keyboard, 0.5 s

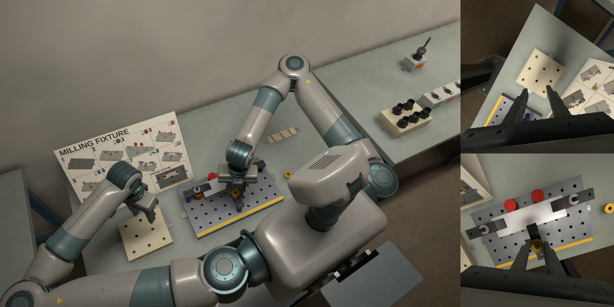R 59 1036 508, 0 100 0, 100 0 -1, 33. L -247 978 392, 0 100 0, -91 0 41, 48. Base. Camera 1136, 3 83 55, 100 -4 0

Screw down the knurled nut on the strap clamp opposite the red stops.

R> r1 z13
